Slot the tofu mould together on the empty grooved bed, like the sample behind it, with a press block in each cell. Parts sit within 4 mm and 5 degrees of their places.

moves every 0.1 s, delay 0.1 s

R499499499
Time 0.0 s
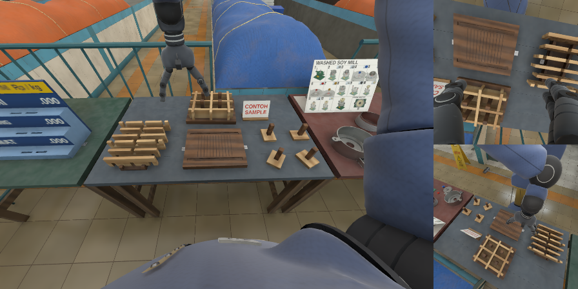C551 R464583385500600499401500485152t500408677i515590678m485590678e567472356

B500503498
B498511492
B497521485
B496532478
B494541472
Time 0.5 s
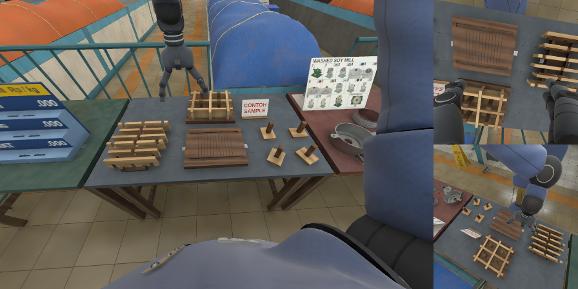C551 R463583385500600499401500485152t500408677i515590678m485590678e566472357

B493550466
B493556461
B493560458
B493564456
B492567454
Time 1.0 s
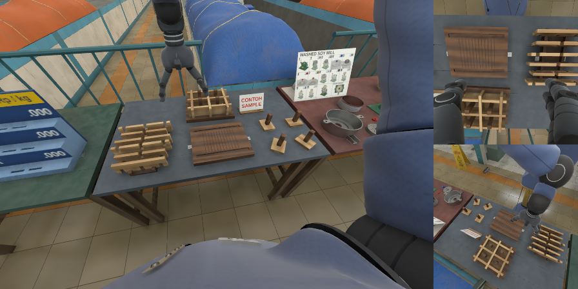C551 R463583385500600499401500485152t500408677i515590678m485590678e568472358

B492566454
B493563457
B493559459
B493553463
B494545469
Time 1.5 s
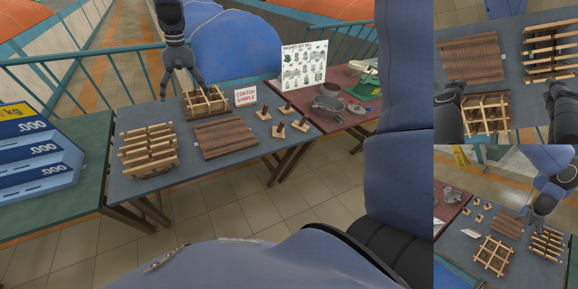C551 R464583385500600499401500485152t500408677i515590678m485590678e569472358

B495536475
B496526482
B498516489
hold
hold
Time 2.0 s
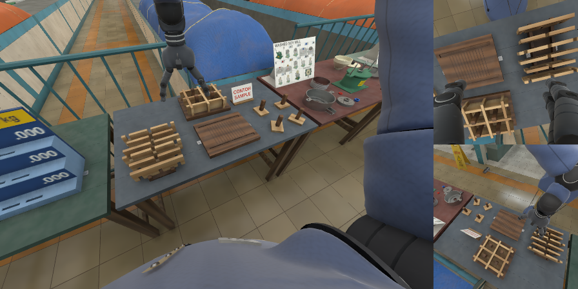C550 R464583385500600499401500485152t500408677i515590678m485590678e569472357

hold
hold
hold
hold
hold
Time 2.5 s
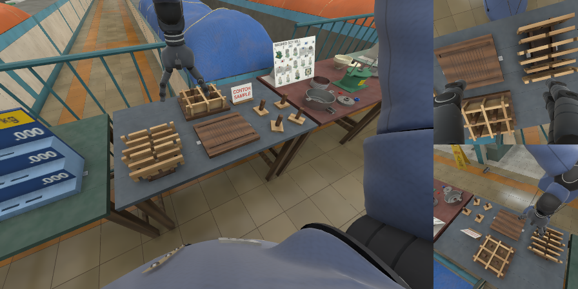C551 R464583385500600499401500485152t500408677i515590678m485590678e567472356

hold
R491505499500494500500t500506500i500494500m500494500
R482510499500488500500t500512500i500488500m500488500
R477513499500483500500t500511500i500489500m500489500
R477513499501481500500t500509499i500490499m500490499
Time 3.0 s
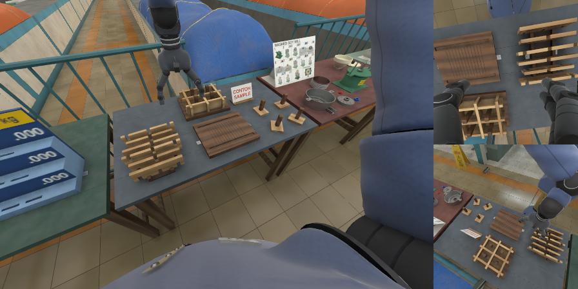C551 R459586385500600499404500473141t500417677i515581679m485581679e563473357

R478514499501479500500t500507499i500490499m500490499e476502502
R478513499500476500500t500506500i500489500m500489500
R478513499500474500500t500506500i500488500m500488500
R479513499501473500500t500507500i500488500m500488500
R478514499501472501500t500508500i500488500m500488500
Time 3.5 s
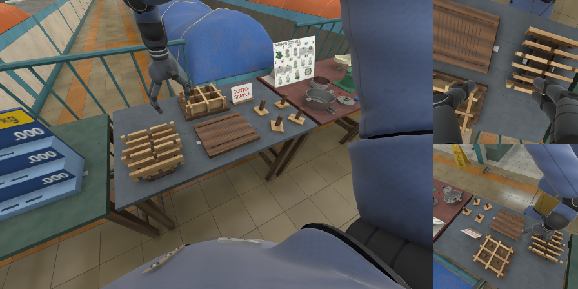C551 R449594385501600499421500438116t500427677i515566678m485566678e550474358

R478513499501472501500t500508500i500488500m500488500e476501499
R479513499500472500500t500509500i500488500m500488500
R478512498500471500500t500509500i500488500m500488500
R478513499501471501500t500509500i500488500m500488500
R479514499501472501500t500509500i500488500m500488500
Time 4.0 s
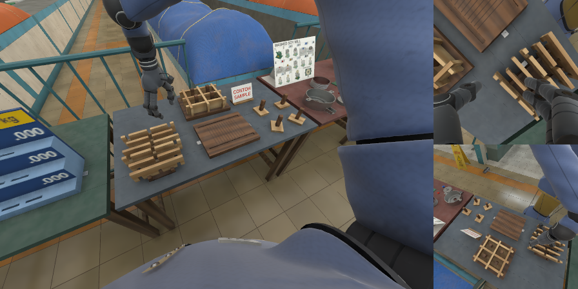C551 R436603385501600499470500405081t500442677i515545678m485545678e536475357

R478514499500473500500t500510500i500488500m500488500e473503496
R479514499500474500500t500512500i500488500m500488500e473502495
R479514498501476501500t500512500i500488500m500488500
R480515499501478501500t500512500i500488500m500488500
R481517499501479500500t500512500i500495500m500495500
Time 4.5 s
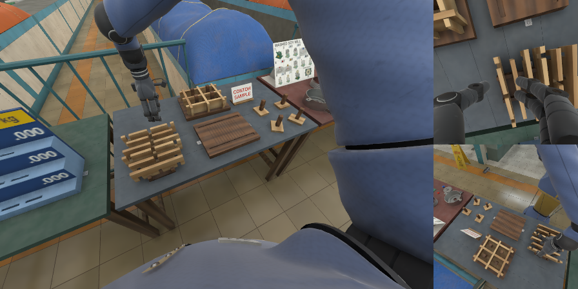C551 R425611385500600500519500402046t500459677i515527678m485527678e523476354

R483518500501482500500t500512500i500496500m500496500
R485519499500487501500t500512500i500498500m500498500
R490518499500492501500t500503499i500496499m500496499
R495511499t500510496i500489497m500489497
R498502499t500502500i500499500m500499500
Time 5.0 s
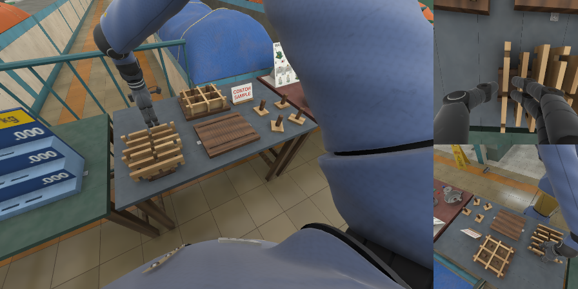C551 R418621385500600499543499410025t500474677i515521678m485521678e512481354

Rt500511497i500494498m500494498
Rt500498502i500505502m500505502
R500499499t500499501
Rt500497502
Ri500502500m500502500
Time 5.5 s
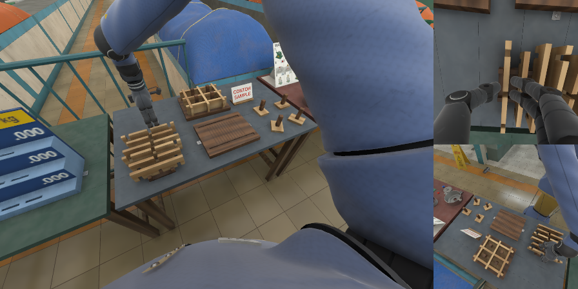C551 R417621385500600500544500410018t500478676i515519678m485519678e512481355

R499498498
hold
hold
hold
R499506499
R499513498
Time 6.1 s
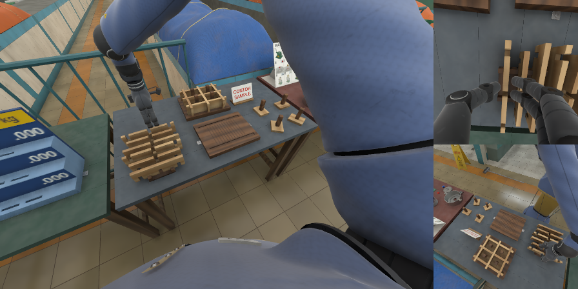C551 R417621385500600500544500410020t500478676i515521678m485521678e512481355

R499517498e492510503
R499517499e492511503
R499514499e495512505
R500512499e496512506
R500507499
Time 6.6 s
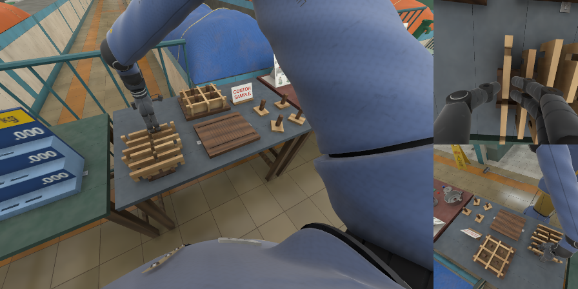C551 R417630385500600500544500410020t500478676i515521678m485521678e510486356

hold
hold
hold
hold
Rt500504500i500496500m500496500
Ri500495500m500495500
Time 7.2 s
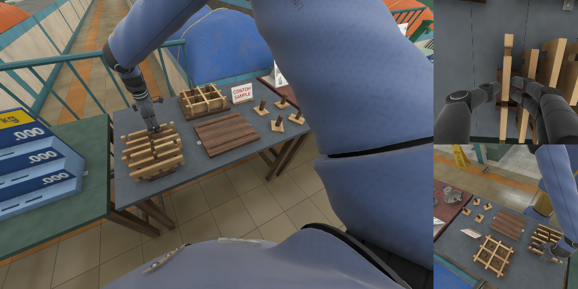C551 R417632385500600500544500410020t500478676i515520678m485521678e509487357

Rt500505500
Rt500502500i500499500m500499500
Rt500507497i500495498m500494498
Rt500518492i500486494m500486494
Rt500527486i500479490m500479490
Ri500479491m500479491
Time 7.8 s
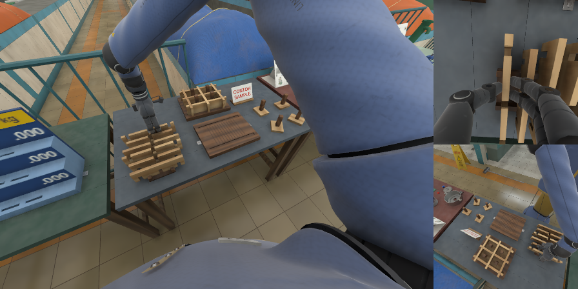C551 R417632384500600500544500410009t500484676i515515677m485516678e510487357

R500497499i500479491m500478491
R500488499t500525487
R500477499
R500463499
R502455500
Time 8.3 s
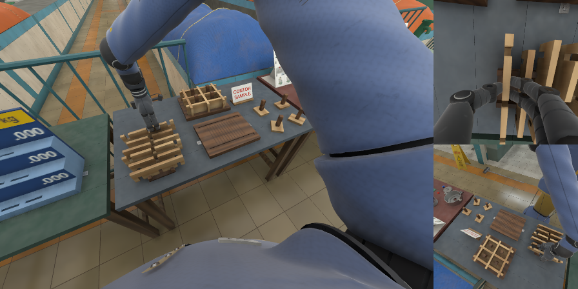C551 R417627384500600500544500410008t500485675i515515677m485515678e511485356

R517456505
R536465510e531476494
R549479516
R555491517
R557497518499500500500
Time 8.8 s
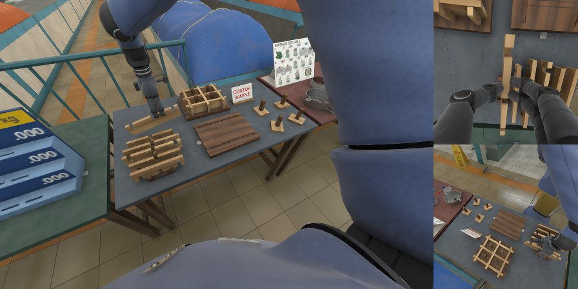C551 R430609389500600501544501410007t500485675i515515677m485515678e525471352

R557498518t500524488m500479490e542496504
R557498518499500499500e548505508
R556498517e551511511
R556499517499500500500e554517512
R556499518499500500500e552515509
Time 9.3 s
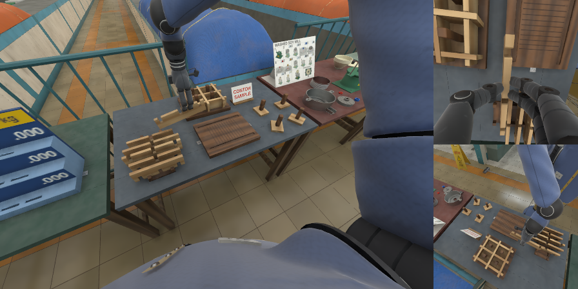C551 R462608400499600499544500410007t500485675i515515677m485515678e553471356

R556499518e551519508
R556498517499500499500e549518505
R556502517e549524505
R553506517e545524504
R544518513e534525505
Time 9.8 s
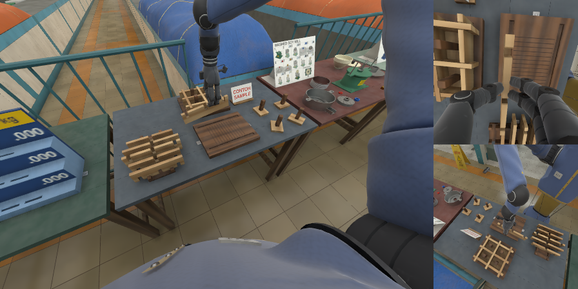C551 R489608409499600498544498410007t500485675i515515677m485515678e582481359

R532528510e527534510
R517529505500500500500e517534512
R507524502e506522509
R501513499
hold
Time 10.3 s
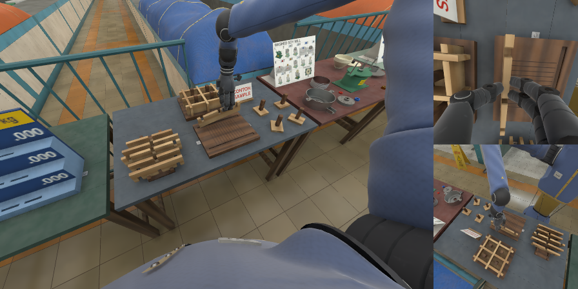C551 R507621415498600497544498410007t500485675i515515677m485515678e595494362

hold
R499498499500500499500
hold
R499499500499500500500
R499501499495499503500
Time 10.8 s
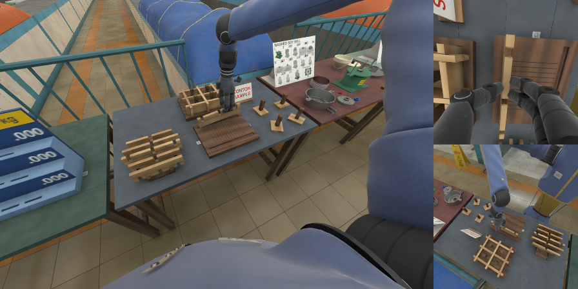C551 R508623415499600497544498410007t500485675i515515677m485515677e595495363

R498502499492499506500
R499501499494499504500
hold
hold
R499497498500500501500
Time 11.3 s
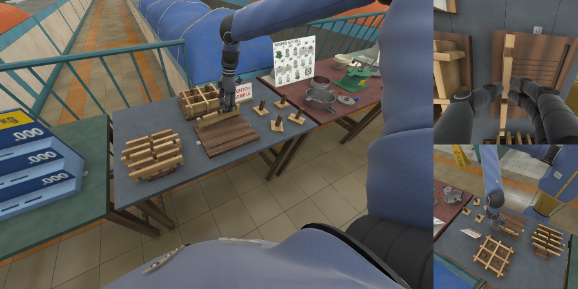C551 R507624415493599488546492411007t500485675i515515677m485515677e596498363

R499498499
R500500499499501501500
R499501499498501503500
R499502500498501503500
R500502499
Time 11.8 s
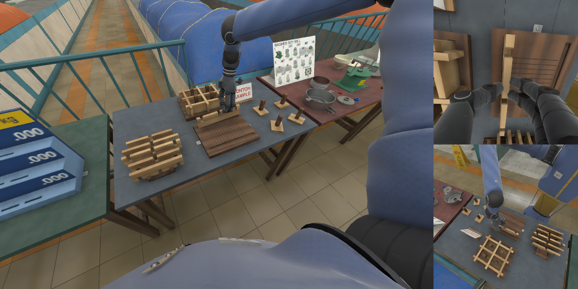C551 R507624415490599487545492411007t500485675i515515677m485515677e599500364

hold
R499499499
R499500499
R499503499
R500505499
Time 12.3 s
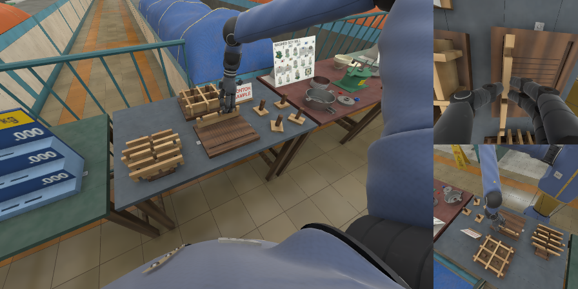C551 R507626415489598486545492411007t500485675i515515677m485515677e599501364

R500505499t500523488i500480491
R499503499
hold
hold
hold
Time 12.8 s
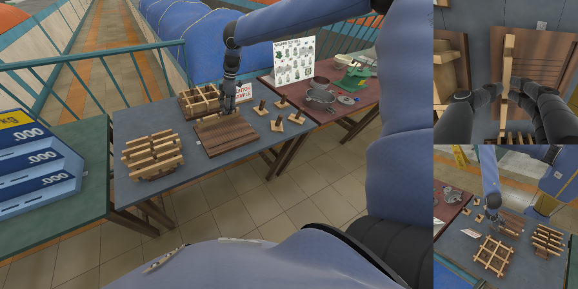C551 R507628415489598486545492411007t500485675i515515677m485515677e599503365

hold
Rt500512495i500489496m500489495
Rt500499500i500499500m500499500
Rt500499500i500501500m500501500
Rt500498500i500503500m500503500
Rt500498500i500503500m500503500
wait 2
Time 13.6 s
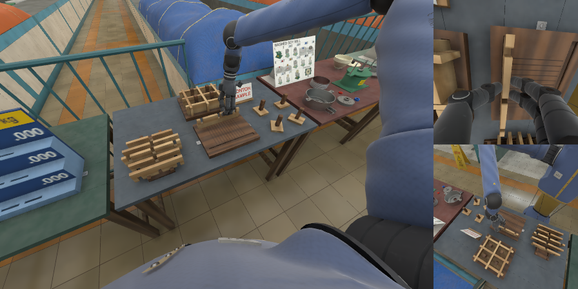C551 R507628415489598486545492411014t500481676i515518678m485518678e599503365

Rt500499500i500501500m500502500
R499491498t500498500i500502500
R498478498t500498501m500502500
R488471490t500498501
R472472478501500499500e487484498
R458480467502500498500e478486501
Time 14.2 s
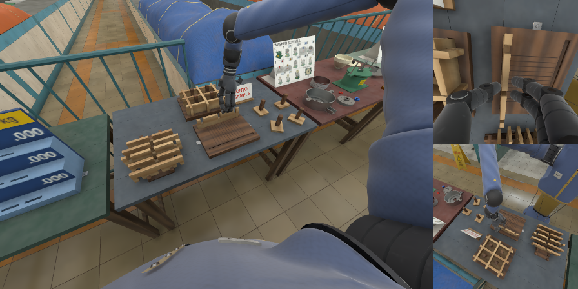C551 R506623414489598486544492411019t500479676i515520678m485520678e599499363

R452490463502500498500e473492505
R450496461502500498500
R449498460503500498500
R449499459503500498500
R450499460503500498500e458497507
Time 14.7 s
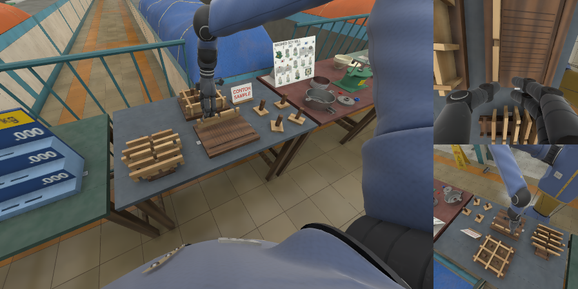C551 R480616394493599491544495410020t500478677i515521678m485521678e584493365

R449499459503500498500e453495505
R449498459502500498500e451496504
R450498460502500498500e450497502
R450499460503500498500e448498500
R451501461e448501499
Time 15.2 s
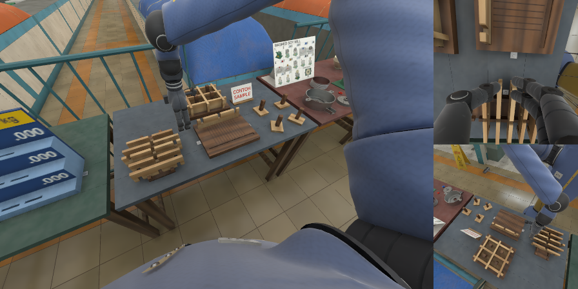C551 R454616372498600496544498410020t500478677i515521678m485521678e558490367

R453504462502500499500e449503498
R462510469e456506498
R473515478e469512501
R485513488500500500500e483512503
R495507495
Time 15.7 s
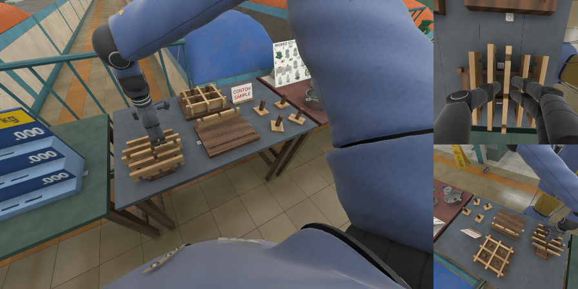C551 R433620355500600500544500410020t500478677i515521678m485521678e533491366

hold
hold
hold
hold
hold
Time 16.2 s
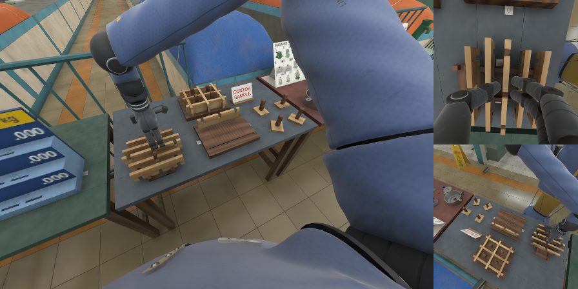C551 R431622354500600500544500410020t500478677i515521678m485521678e531493366

R498499499
hold
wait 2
R499505499
R499511499
R499515499
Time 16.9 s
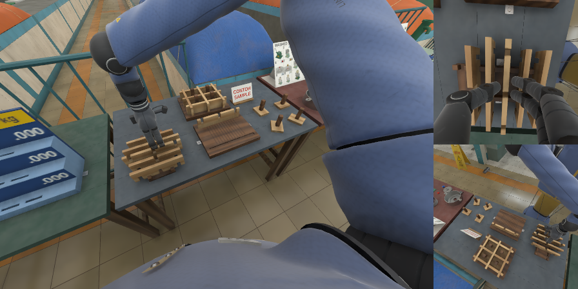C551 R431623354500600500544500410020t500478677i515521678m485521678e530493366

R500515499
R500514499
R500511499
R499507499
hold
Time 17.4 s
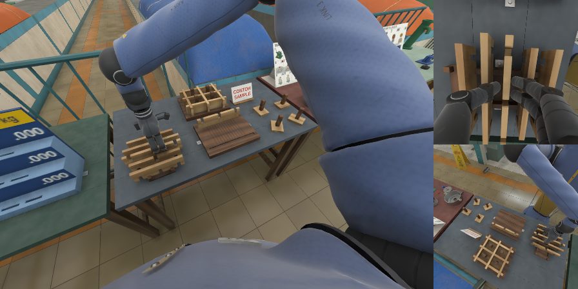C551 R431631354500600500544499410020t500478677i515521678m485521678e529499368

hold
hold
Rt500505500i500496500m500495500
hold
Rt500505500i500496500m500495500
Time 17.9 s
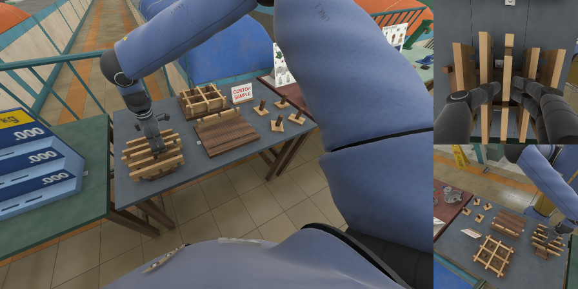C551 R431632354500600500544500410018t500479677i515520678m485520678e528499369

Rt500503500i500495500m500496500
Rt500510496i500493497m500493497
Rt500520490i500486494m500485493
R500493499t500524487i500483492m500482491
R500482499t500522489i500484493m500483493
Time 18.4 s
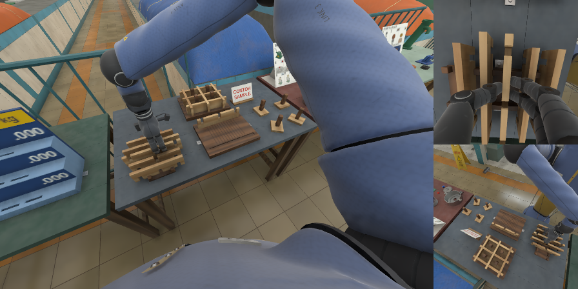C551 R431632354500600500544499410008t500485676i515515677m485516677e529499369

R499468499t500523488i500482492m500481492
R499455499t500525487i500480491m500479491e509472489
R508451501i500480492e519469488
R526456506e536474492
R543469510e550483497
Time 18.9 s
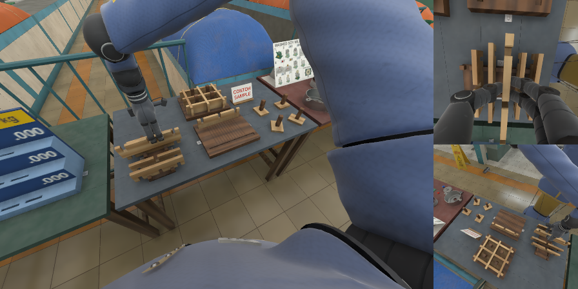C551 R434612355500600500544500410008t500485675i515515677m485515677e534488364

R555485513499500500500e558492500
R559496514e561498500
R559498514499500500500e560502498
R559498513499500500500t500524488i500481492m500480492e561503496
R559498513e560504493
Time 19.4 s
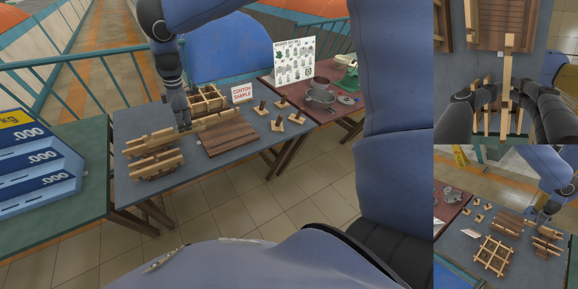C551 R464606362499600499544500410008t500485675i515515677m485515677e565482363

R559498514499500500500e559505490
R559499514e557506488
R559499514499500499500t500523489i500482492m500481491e556505485
R559499513499500499500e555507483
R559501513e555511482
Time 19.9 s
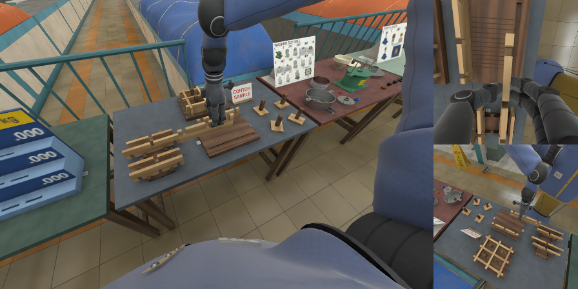C551 R497606371498600497544498410008t500485676i515515677m485515678e598485356

R558507513499500500500e551514482
R550518512e541518487
R537531509e528524496
R520536504e513524504
R509532501500500499500e504522508
